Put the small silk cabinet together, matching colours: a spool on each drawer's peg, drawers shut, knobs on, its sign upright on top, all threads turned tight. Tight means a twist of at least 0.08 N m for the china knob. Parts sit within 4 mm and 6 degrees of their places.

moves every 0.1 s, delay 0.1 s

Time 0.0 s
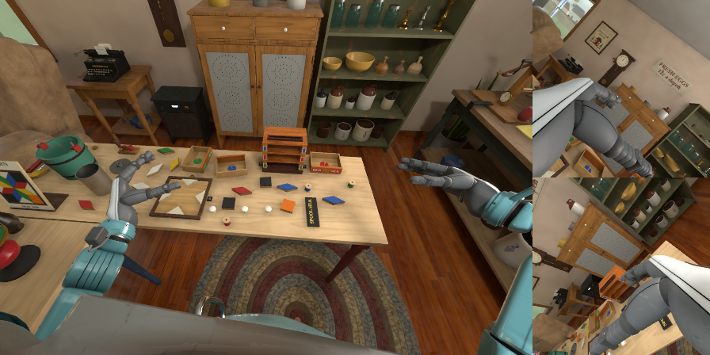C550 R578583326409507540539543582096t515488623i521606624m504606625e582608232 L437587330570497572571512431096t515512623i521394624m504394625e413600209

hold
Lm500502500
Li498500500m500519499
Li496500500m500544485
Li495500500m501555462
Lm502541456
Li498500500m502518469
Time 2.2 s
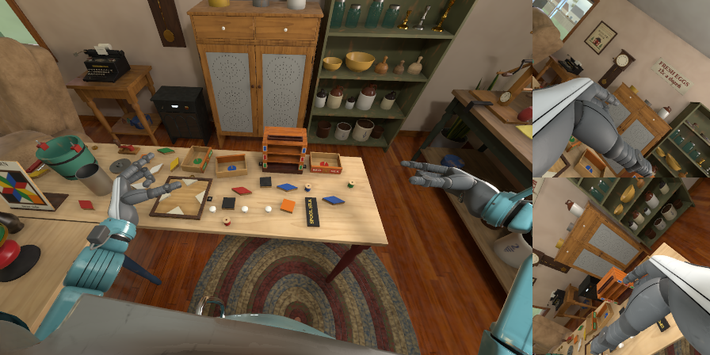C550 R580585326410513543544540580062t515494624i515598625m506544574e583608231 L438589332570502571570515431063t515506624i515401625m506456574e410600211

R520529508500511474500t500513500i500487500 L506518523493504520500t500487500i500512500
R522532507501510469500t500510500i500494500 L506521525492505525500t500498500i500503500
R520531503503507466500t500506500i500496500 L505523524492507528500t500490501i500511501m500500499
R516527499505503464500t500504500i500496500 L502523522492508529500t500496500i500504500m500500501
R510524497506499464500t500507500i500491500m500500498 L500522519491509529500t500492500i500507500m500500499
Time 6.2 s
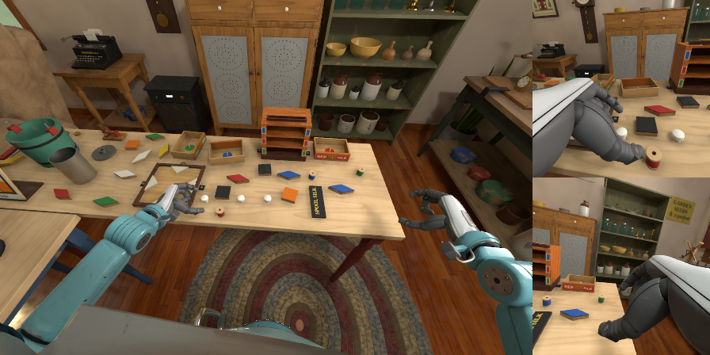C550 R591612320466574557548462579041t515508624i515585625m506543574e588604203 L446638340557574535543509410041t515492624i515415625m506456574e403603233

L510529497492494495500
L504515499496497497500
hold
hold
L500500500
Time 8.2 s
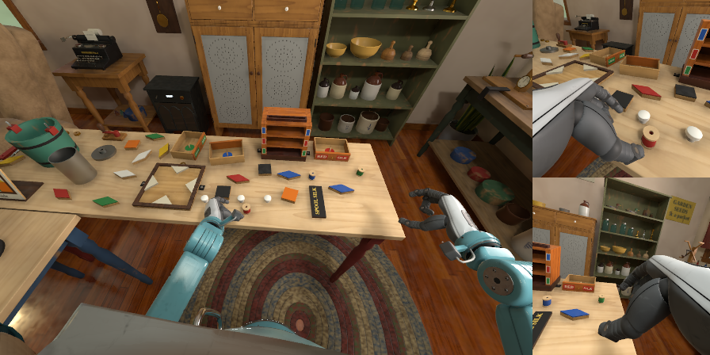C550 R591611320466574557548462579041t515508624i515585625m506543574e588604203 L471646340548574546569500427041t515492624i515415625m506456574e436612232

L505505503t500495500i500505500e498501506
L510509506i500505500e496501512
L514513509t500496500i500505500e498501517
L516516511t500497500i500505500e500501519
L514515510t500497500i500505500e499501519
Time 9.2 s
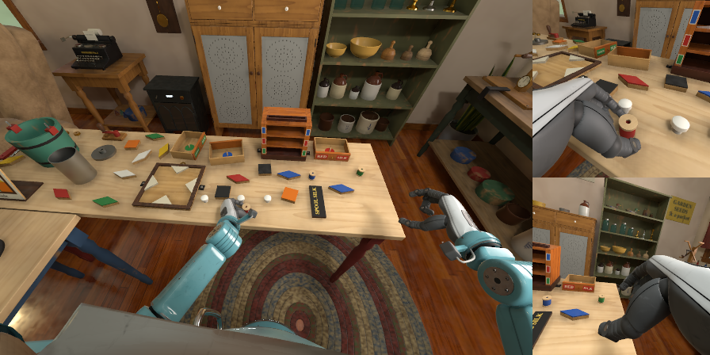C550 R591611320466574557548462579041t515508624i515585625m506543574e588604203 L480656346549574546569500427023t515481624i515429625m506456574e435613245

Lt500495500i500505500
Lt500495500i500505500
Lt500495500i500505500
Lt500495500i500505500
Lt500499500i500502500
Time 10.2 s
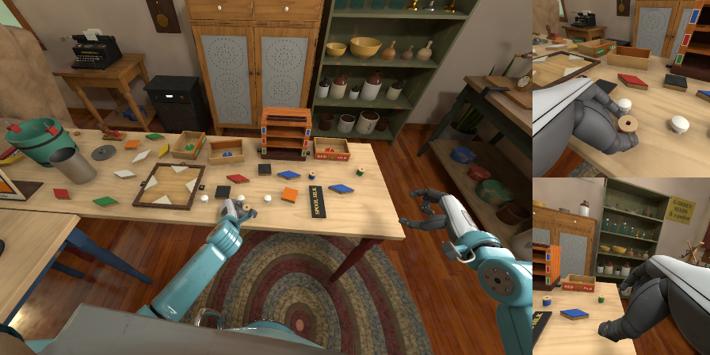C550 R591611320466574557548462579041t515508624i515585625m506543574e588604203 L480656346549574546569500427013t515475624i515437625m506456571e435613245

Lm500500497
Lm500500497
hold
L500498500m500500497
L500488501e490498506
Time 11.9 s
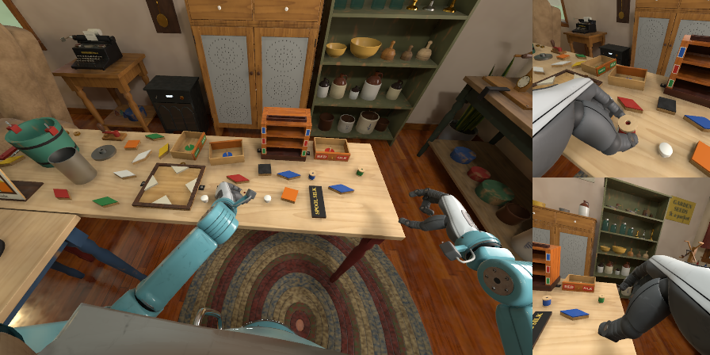C550 R591611320466574557548462579041t515508624i515585625m506543574e588604203 L480634347549574546569500427014t515474624i516437625m506455564e427611252

B527497465
B537496452
B546494442
B552492434
B555491429
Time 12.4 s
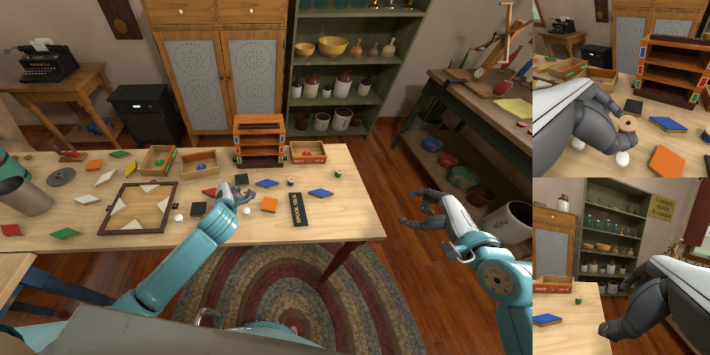C550 R591611320466574558548461579041t515508624i515585625m506543574e589604204 L480634347549574546569500427014t515474624i516437625m506455564e429611256

B556491428
B555492429
B551493433
B545493441
B537494452
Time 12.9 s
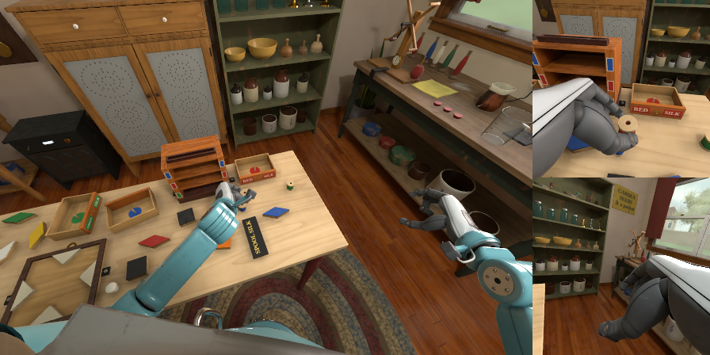C550 R591611319465574557548462579041t515508624i515585625m506543574e589604203 L480634346549574546569500427014t515474624i516437625m506455564e428611254

B528496464
B517498478
hold
hold
hold
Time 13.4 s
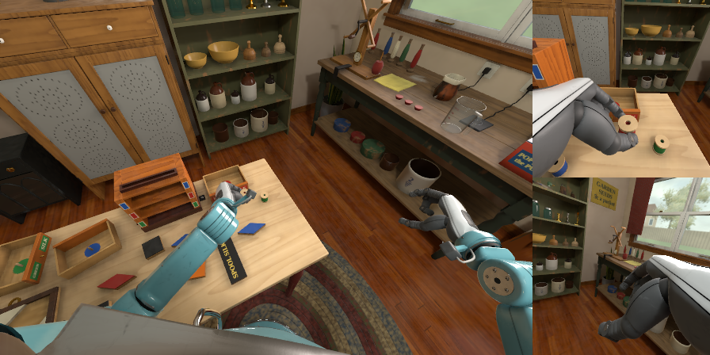C550 R591612319465574557548462579041t515508624i515585625m506543574e588604203 L480634346549574546569500427014t515474624i516437625m506455564e427611251

hold
hold
hold
hold
L496501506500495500500
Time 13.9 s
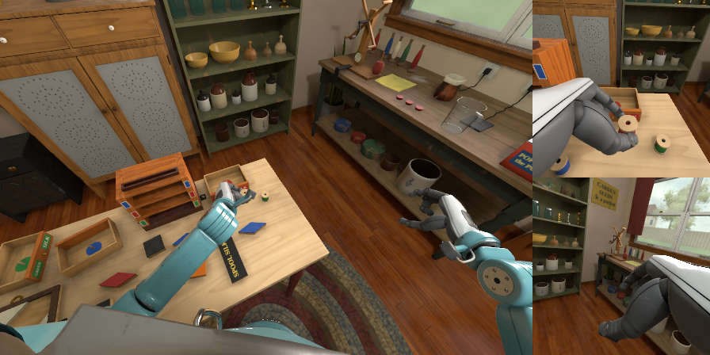C550 R591611320466574557548462579041t515508624i515585625m506543574e588604203 L480634346549574546569500427014t515474624i516437625m506455564e427611251

L491502513500489500500e508500510
L487503520500483500500e508498521
L483504526500479500500e509495530
L480505531500475500500e512491538
L478505534500472500500e515487543
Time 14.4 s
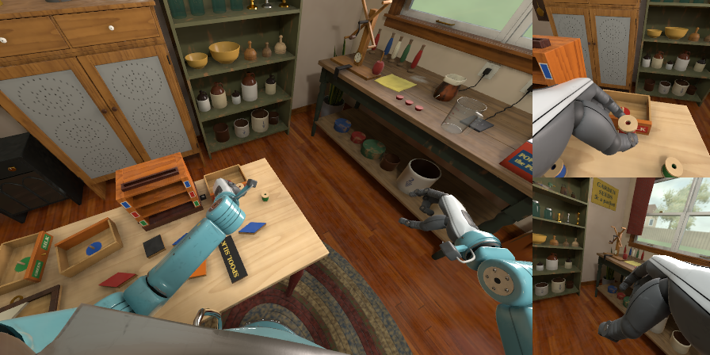C550 R591611320466574557548462579041t515508624i515585625m506543574e588604203 L473636356535574557586499448014t515474624i516437625m506455564e432609263

L478504535500471500500e524486541
L478505535500472500500e532484537
L481510530500475500500
L485515524500480500500
L491519514499488500500
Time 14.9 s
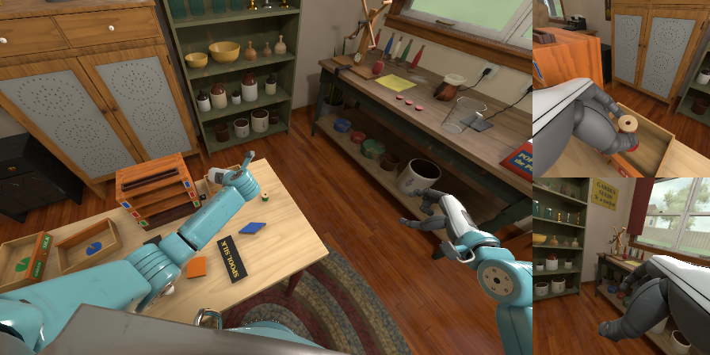C550 R591611320466574557548462579041t515508624i515585625m506543574e588604203 L461640374504574567600499495014t515474624i516437625m506455564e446601282

L496519505
L498513501500499501500
L500505500
hold
hold
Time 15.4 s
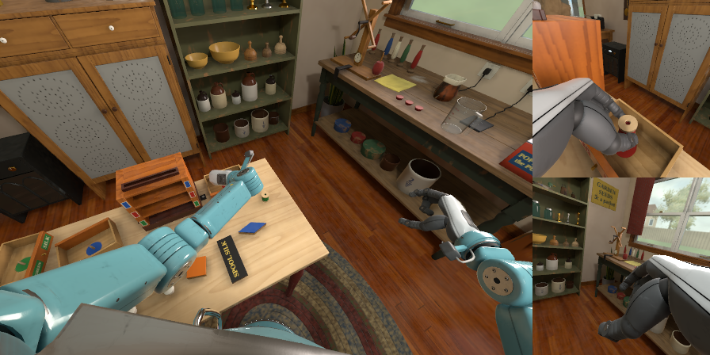C550 R591611320466574557548462579041t515508624i515585625m506543574e588604203 L459646377498574567600500502014t515474624i516437625m506455564e450599284

hold
L499503499
L499505499
L499506500
L500506500
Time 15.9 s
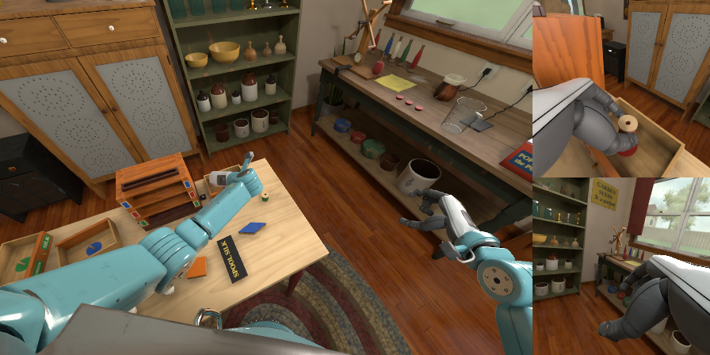C550 R591611320466574557548462579041t515508624i515585625m506543574e588604203 L459648377499574567600500502014t515474624i516437625m506455564e450599284

L499506500
L499505500
L500505500
L500506500
L500506500
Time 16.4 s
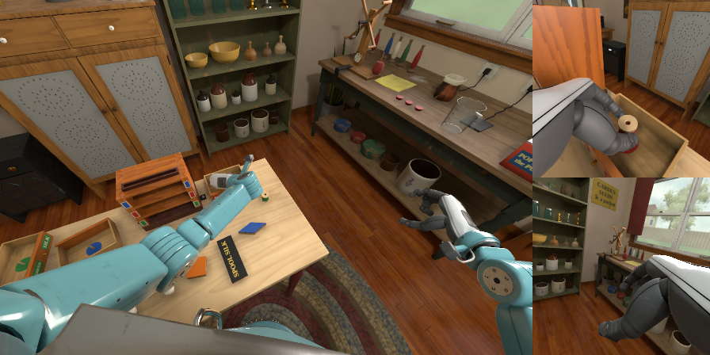C550 R591611320466574557548462579041t515508624i515585625m506543574e588604203 L459651377499574567600500502014t515474624i516437625m506455564e451598284

L500506500
L500505500
L500506500
L500506500
L500506500
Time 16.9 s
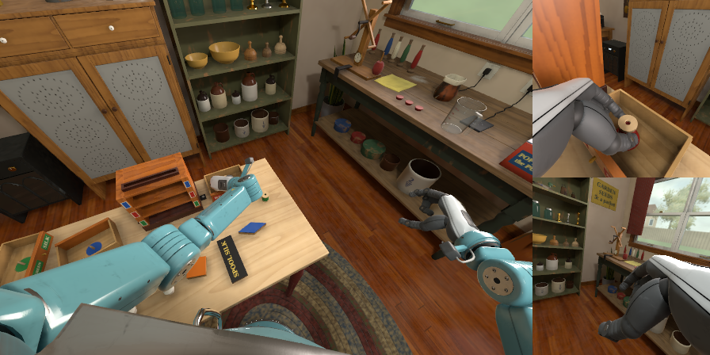C550 R591611320466574557548462579041t515508624i515585625m506543574e588604203 L459654377498574567600500502014t515474624i516437625m506455564e452598285

L501504500
L501502500
hold
hold
Lt502490498i501509498m500500499
L500499500t500496499i500504499
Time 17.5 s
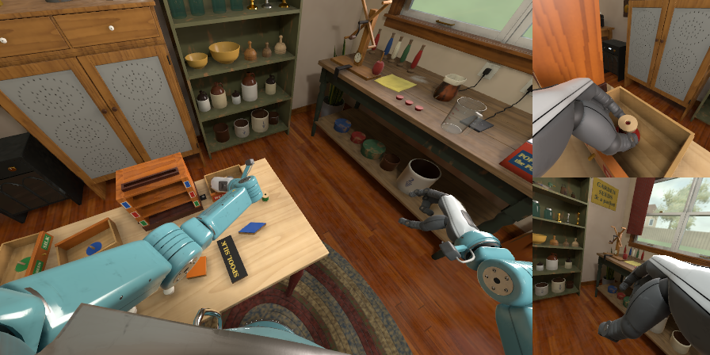C550 R591611320466574557548462579041t515508624i515585625m506543574e588604203 L459655377498574567600500502014t515474624i516437625m506455564e452597285

Lt500501500i500499500m500500501
L499497500m500500501
L500489498t500502500i501499500
L500479496t500502500i500498500
L500470491t500505500i500495500
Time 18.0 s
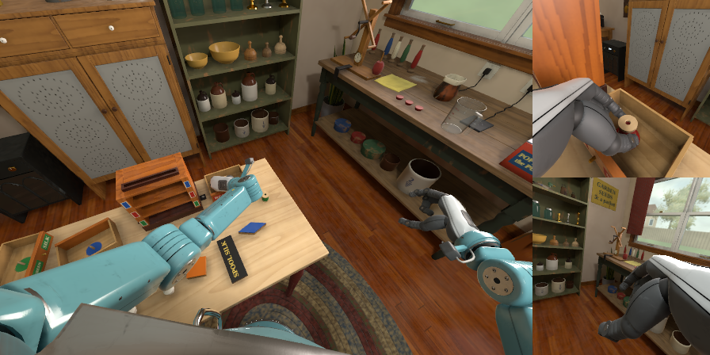C550 R591611320466574557548462579041t515508624i515585625m506543574e588604203 L459652376499574567600500502017t516477624i516435626m506455564e450599283

L499465488t500508500i500490500m500501505
L500469486t500505500i500491500m500501507e487508490
L500477488m500501507
L500488492m500500505
Lm500500504
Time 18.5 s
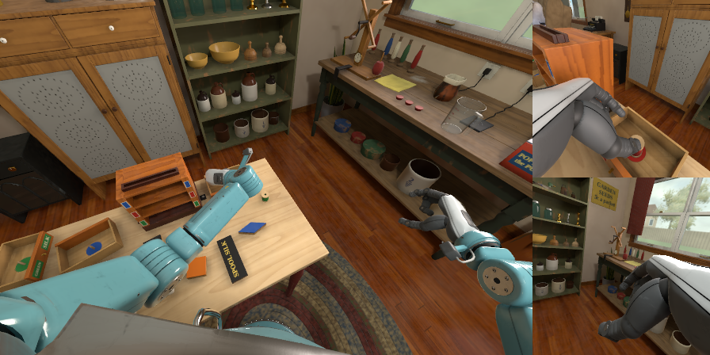C550 R591611320466574557548462579041t515508624i515585625m506543574e588604203 L459637370499574567600500502028t515483624i516424626m506456571e445603278

hold
hold
L503500490500504500500t500502500i500497500
L505499477500510500500t500508500i500492500
L507498463500516500500t500508500i500491500
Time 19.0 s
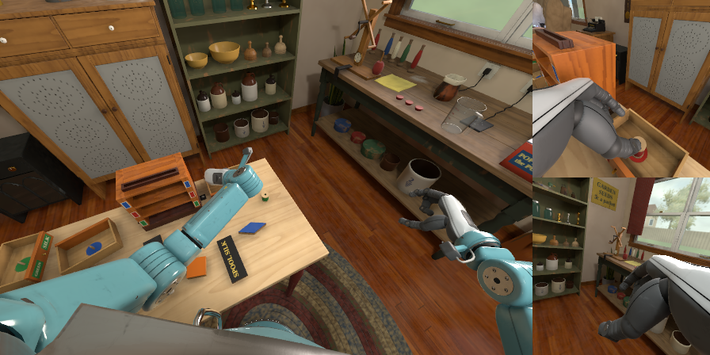C550 R591612320466574557548462579041t515508624i515585625m506543574e588604203 L460636367501574567600500498030t515484624i516422626m506456574e441606274

L509497453500521500500e462515459
L511497447500525500500t500503500e453510456
L511496446499528500500e449503458
L508494452499530500500e447494465
L504494460500530500500e444486474
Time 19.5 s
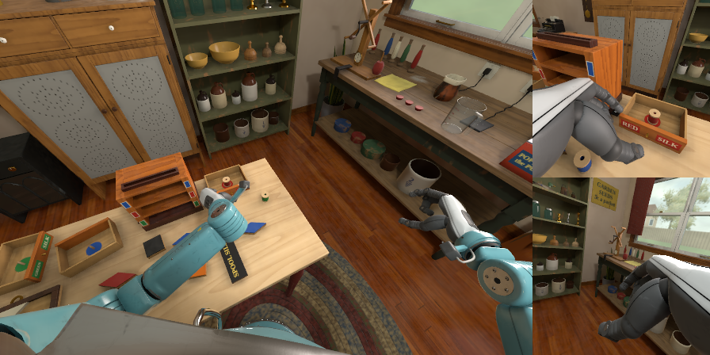C550 R591611320465574557548462579041t515508624i515585625m506543574e588604203 L466634341529575560590500457041t515492624i516415626m506456574e418609253

L490503467500527500500e439477479
L476513472499522500500e438469481
L467521480499513500500e450469482
L466525486e468476484
L471523491500499500500e482486488
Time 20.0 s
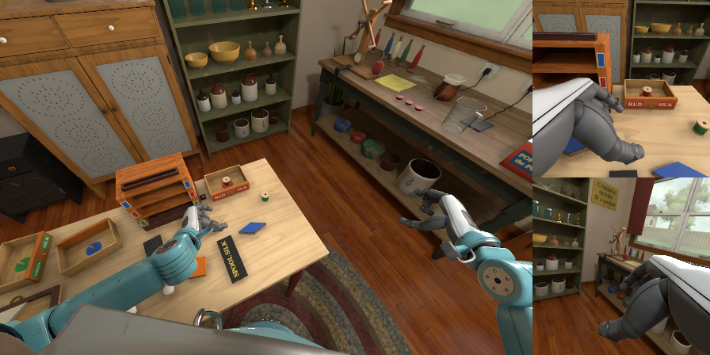C550 R591611320466574557548462579041t515508624i515585625m506543574e588604203 L457640326548575545568500427041t515492624i516415626m506456574e391596243

L479516495e490492492
L489508498
L496503499
hold
hold
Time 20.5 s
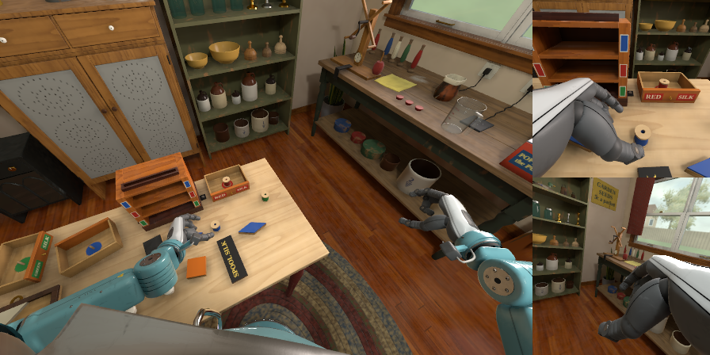C550 R591611320466574557548462579041t515508624i515585625m506543574e588604203 L449645324548575545569500428041t515492624i516415626m506456574e388593240

L503505503499499501500t500497500i500502500
L506510506t500494500i500504500
L509515509
L510516510t500496500i500505500
L509515508t500497500i500505500
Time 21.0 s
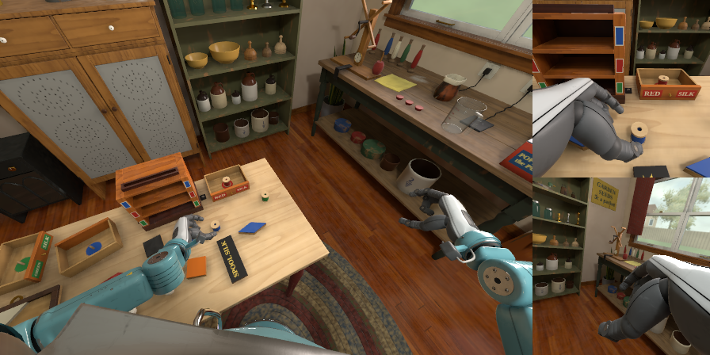C550 R591611320466574557548462579041t515508624i515585625m506543574e588604203 L452650326547576545570500428035t515487624i516418626m506456574e393598242

L508512507t500497500i500505500
L506510505t500497500i500505500
L505507505t500496500i500505500
L503504503t500496500i500505500
Lt500496500i500505500
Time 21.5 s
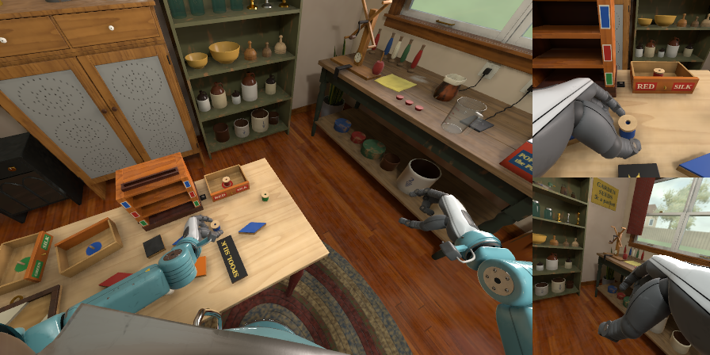C550 R591611320466574557548462579041t515508624i515585625m506543574e588604203 L456655330547576545570500428026t515482624i516426626m506456574e398601243

Lt500496500i500505500
Lt500496500i500506500
Lt500496500i500506500
Lt500496500i500506500
Lt500496500i500506500
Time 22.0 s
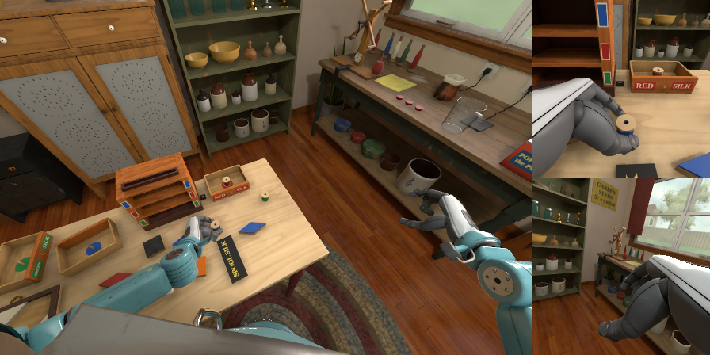C550 R591611320466574557548462579041t515508624i515585625m506543574e588604203 L456656330547576545570500428016t516476624i516434626m506456574e398601243

Lt499499500i499502500
Lt500496499i500505498
Lt500492498i501508497m500500497
Lt501489497i502511496
Lm500500497
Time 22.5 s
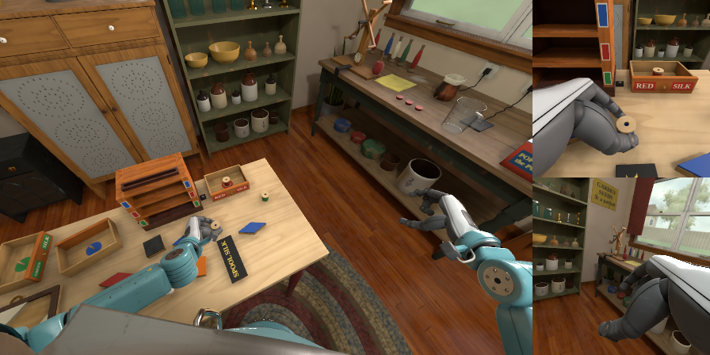C550 R591611320466574557548462579041t515508624i515585625m506543574e588604203 L456656330547576545570500428014t515475624i515437625m507456573e398601243

Lt500489498m500500497
Li501509498m500500497
Lt501489498m500500497
L500498500
L499488499i502511497m500500497
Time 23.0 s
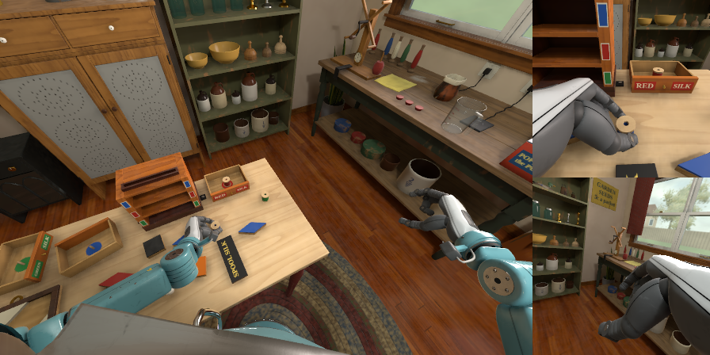C550 R591611320466574557548462579041t515508624i515585625m506543574e588604203 L456655330547576545570500428013t515475624i515437626m507456568e398601243

L496477497500498500500e490492501
L484471489500492500500e485489493
L471470479500486500500m500500497
L460474471500481500500
L453479467500478500500
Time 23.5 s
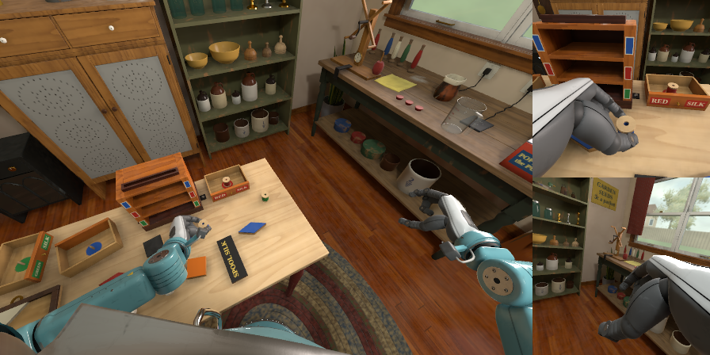C550 R591612320465574557548462579041t515508624i515585625m506543574e588604203 L444642322538576553581499442013t515475624i516437626m507456564e391595237

L448483469500477500500m500499499e483481472
L444487473500477501500e482478477
L441491480500477501500e483478482
L438494486500478500500e487479483
L437497492500479500500e495486478
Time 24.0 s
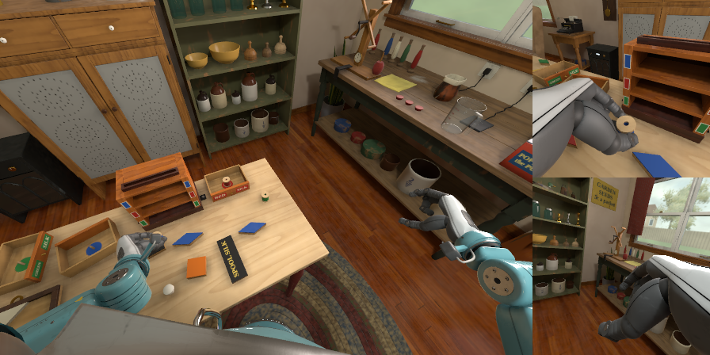C550 R591611320465574557548462579041t515508624i515585625m506543574e588604203 L414635310515576563598499478014t515475624i516437626m507455563e382584225

L436500497500480501500e505495474
L436504500500482501500e507499481
L435505503500483501500e509504487
L435506505500483501500
L437506505500483501500
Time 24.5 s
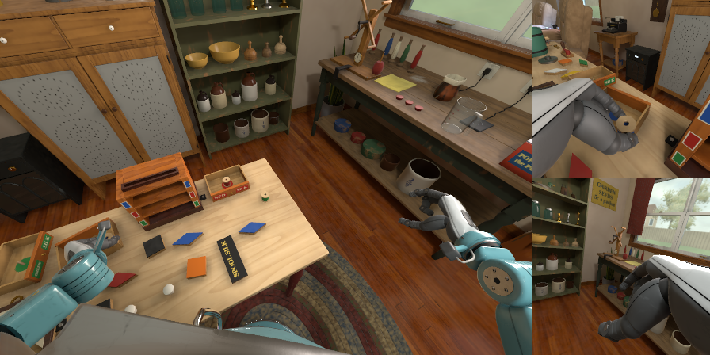C550 R591611320466574557548462579041t515508624i515585625m506543574e588604203 L380637310494576564600500510014t515475624i516437626m507455563e384583216

L444510505500485500500e499504511
L454514504500487500500e498505513
L471519503500492501500
L488520501e510513505
L498513500500499500500e510510500
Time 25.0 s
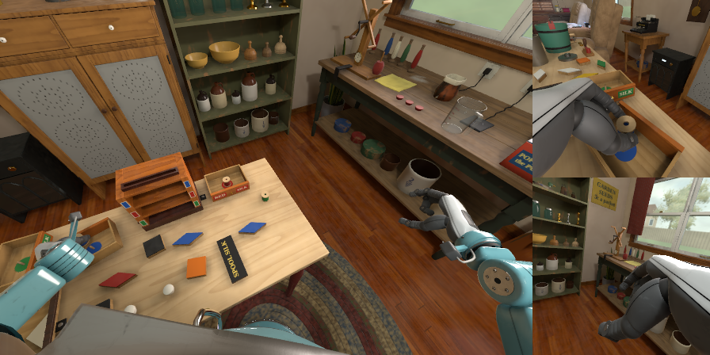C550 R591611320466574557548462579041t515508624i515585625m506543574e588604203 L360645312482576562596500528014t515475624i516437626m507455563e386587221

hold
L500501500
hold
hold
L501502500
L501505500
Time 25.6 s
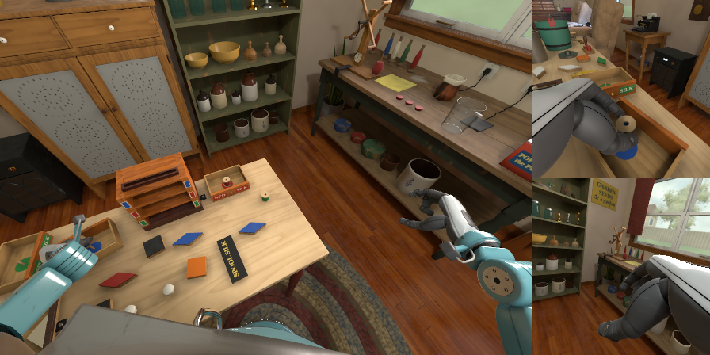C550 R591611320466574557548462579041t515508624i515585625m506543574e588604203 L360646312482576562596500528014t515475624i516437626m507455563e387588221

L501506500
L500505500
L500506500
L500506500
L501506500
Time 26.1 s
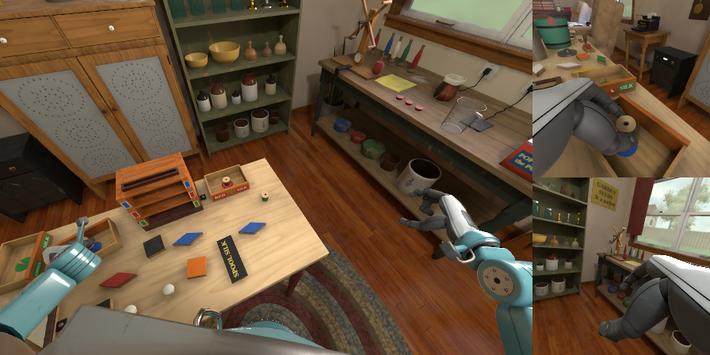C550 R591611320466574557548462579041t515508624i515585625m506543574e588604203 L360649312482576562596500528014t515475624i516437626m507455563e388590222

L500506499
L500506499
L500506500
L500506501
L500506500
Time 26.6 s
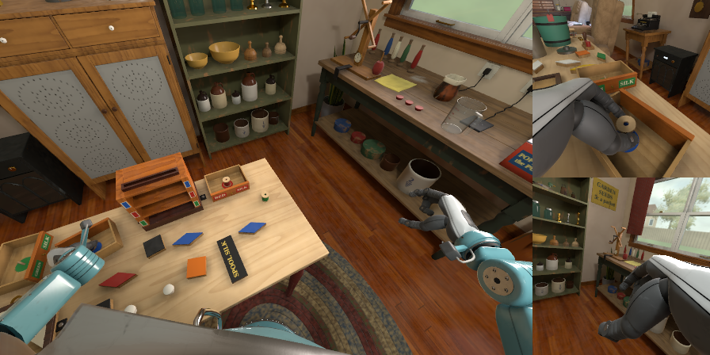C550 R591611320466574557548462579041t515508624i515585625m506543574e588604203 L360652312482576562596500528014t515475624i516437626m507455563e390591222

L500505500
L500505500
L500504500
hold
hold
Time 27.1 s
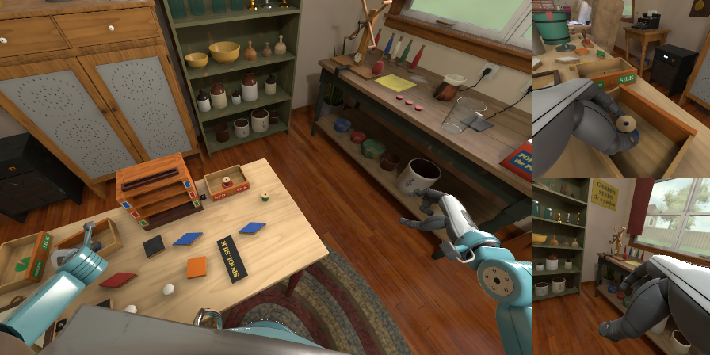C550 R591611320466574557548462579041t515508624i515585625m506543574e588604203 L360655312482576562596500528014t515475624i516437626m507455563e390592222

Lt501491498i500508497
L500500500t500497499i500503499
L500499500t500501500i500499500
L500497499t500501500i501499500
L500489498t500502500i501498500
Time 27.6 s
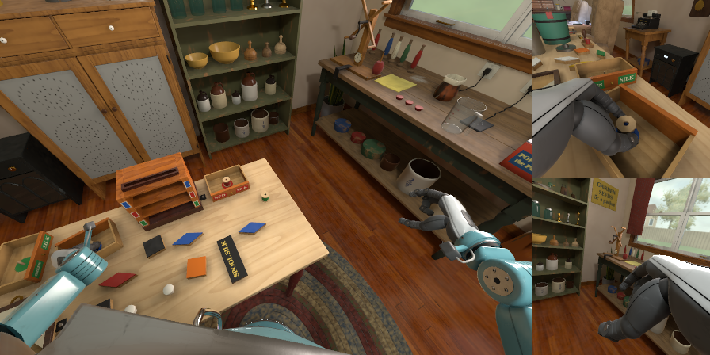C550 R591611320466574557548462579041t515508624i515585625m506543574e588604203 L360654312482576562596500528016t516476624i516436626m507455563e390592222

L501479496t500502500i500498500
L502469493t500505500i500494500m500500501
L503465489t500508500i500489500m500501505
L503468488t500505500i500491500m500500506
L503476489t500502500i499494500m500500506e495487486
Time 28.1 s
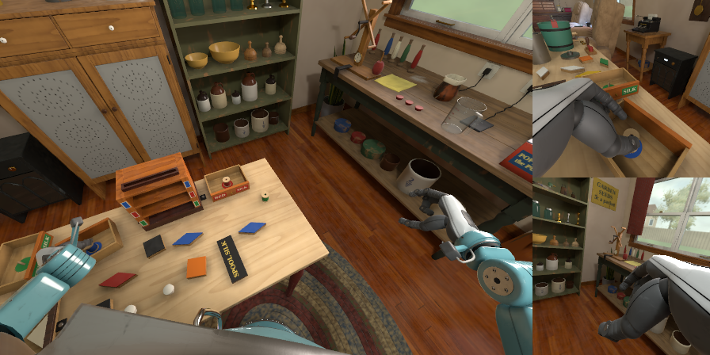C550 R591611320466574557548462579041t515508624i515585625m506543574e588604203 L361641308482576562596500528026t515482624i516427626m507456566e387586215

L502487493i499498500m499500506
hold
Lm500501504
hold
L502500500t500502500i500498500
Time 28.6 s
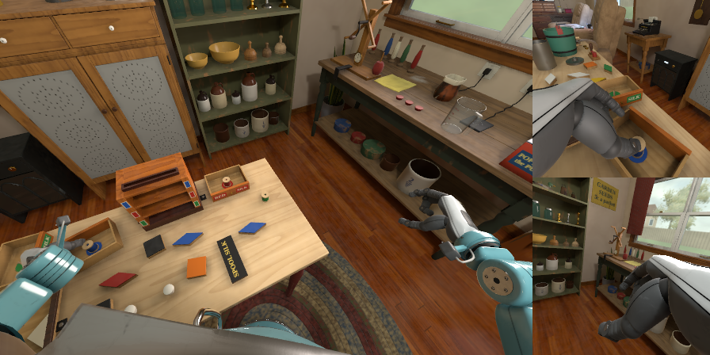C550 R591612320466574557548462579041t515508624i515585625m506543574e588604203 L362636306482576562596500528028t515483624i515424626m506456574e387584213

L513501501501504500500t500508500i500492500
L527502503501508500500t500509500i500492500e503502497
L543503504500511500500i500494500e504503497
L554504506500514500500t500503500e506506498
L562504507501517500500e508508499
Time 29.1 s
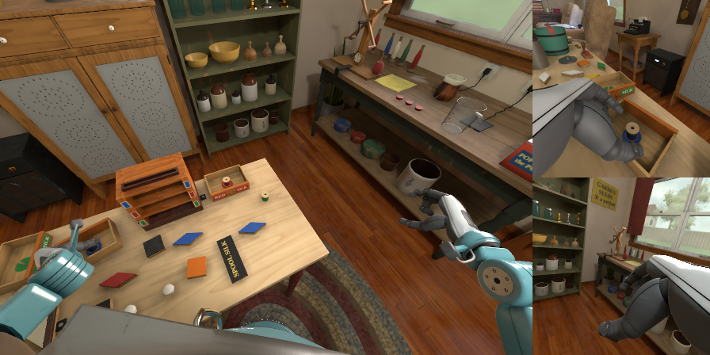C550 R591611320466574557548462579041t515508624i515585625m506543574e588604203 L376637307490576564599500516040t515491624i515415626m507457574e389586212

L566505507501518499500e509510501
L567504508501519499500e510512504
L566505510501519499500e511514508
L566505514501519499500e512517513
L565505517501520499500e514518518
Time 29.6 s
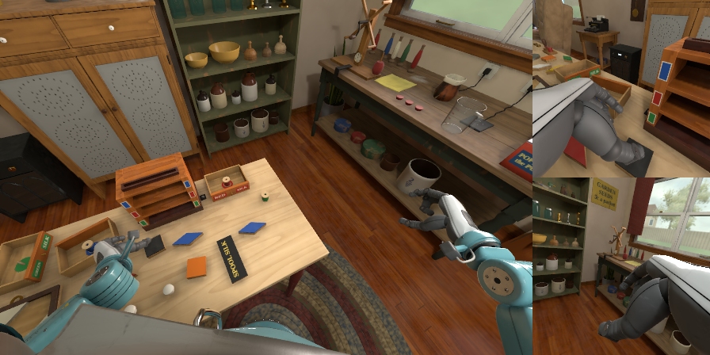C550 R591611320466574557548462579041t515508624i515585625m506543574e588604203 L411639312512575565599499483041t515492624i515415626m507457574e395593216

L564505521501520499500e515519522
L563505525501520499500e515519527
L561505529501520499500e516519533
L559505532501520499500e516517537
L557505536500521500500
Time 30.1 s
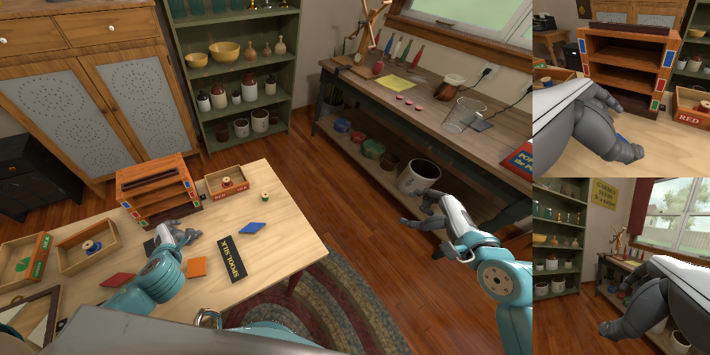C550 R591611320466574557548462579041t515508624i515585625m506543574e588604203 L445642324534573558586499450041t515492624i515415626m507457574e404604231

L555505540500521500500
L554505543501520499500
L552505544501520499500e519504550
L548505542500519499500e517500550
L543504538500517499500e517497546
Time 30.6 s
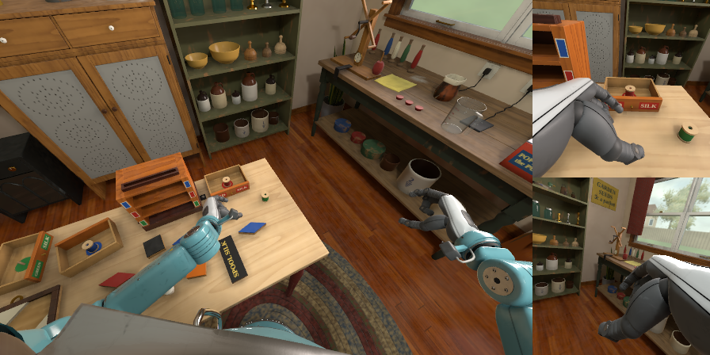C550 R591611320466574557548462579041t515508624i515585625m506543574e588604203 L475644345553573543563501422041t515492624i515415626m507457574e415608255

L534504529500513499500e516496535
L523502521500509499500e512495525
L511501511
L503500504500501500500
hold
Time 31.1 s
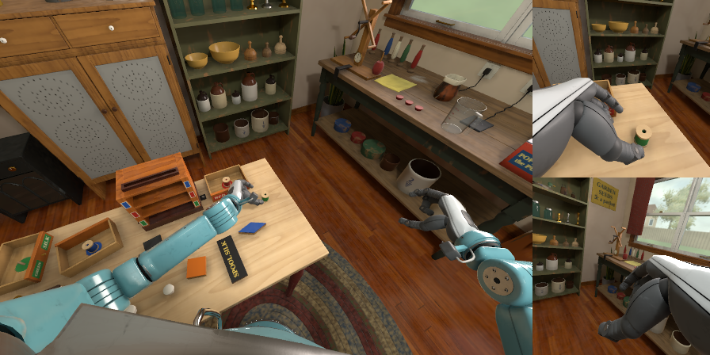C550 R591611320466574557548462579041t515508624i515585625m506543574e588604203 L489646355561572533548500412041t515492624i515415626m507457574e420606266

hold
hold
L499501500
L498501500
hold
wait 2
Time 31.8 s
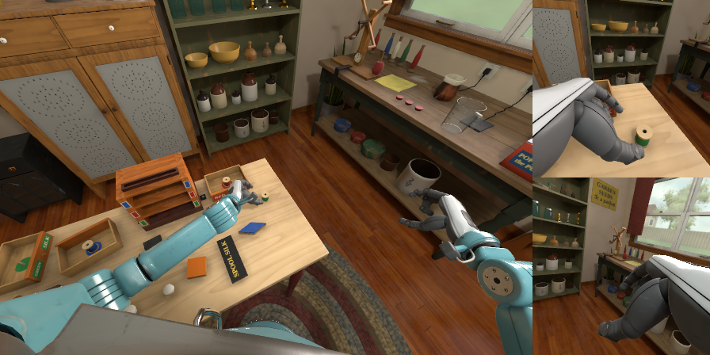C550 R591611320466574557548462579041t515508624i515585625m506543574e588604203 L489646356560572534548500412041t515492624i515415626m507457574e420606266

L504505502t500495500i500504500
L509510504
L513514506t500495500i500504500
L514516507t500496500i500505500
L512514506t500497500i500505500
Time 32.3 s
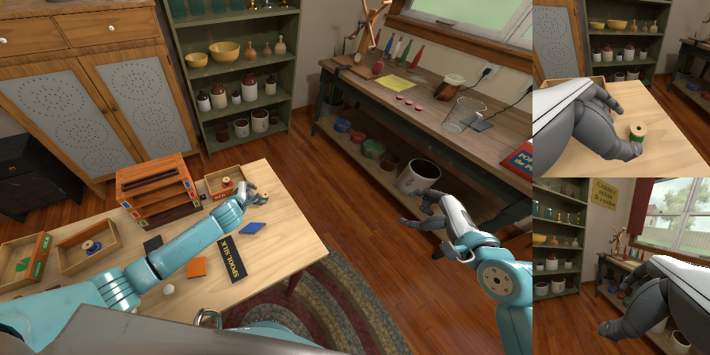C550 R591611320466574557548462579041t515508624i515585625m506543574e588604203 L493651358560572534548500412033t515487624i515420626m507457574e426607268

L509511505t500497500i500505500
L507509504t500496500i500505500
L506508503t500496500i500506500
L504504502500501500500t500496500i500506500
Lt500496500i500506500
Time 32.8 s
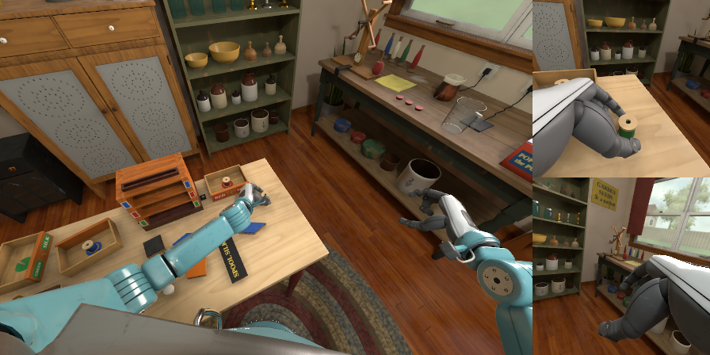C550 R591611320466574557548462579041t515508624i515585625m506543574e588604203 L497656360561572533548500412024t515481624i515429626m507457574e432607269

Lt500496500i500506500
Lt500496500i500506500
Lt500496500i500506500
Lt500495500i500506500
Lt500495500i501506500
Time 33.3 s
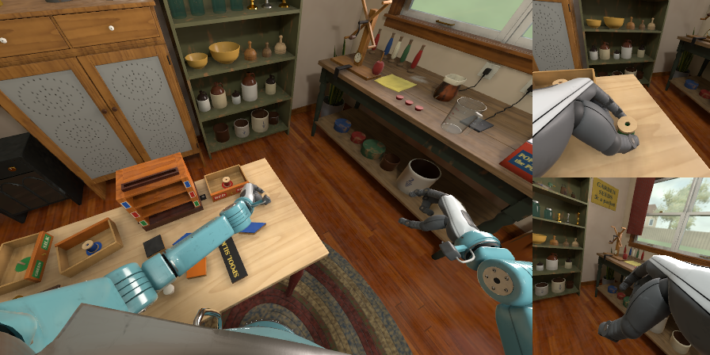C550 R591611320466574557548462579041t515508624i515585625m506543574e588604203 L497656360561572533548500412015t515476625i515436626m507457574e432607269

Lt500497499i501504498
Lt500493498i501508497m500500498
Lt500489497i501511496m500500497
Li501510497m500500497
Lt501489498m500500497
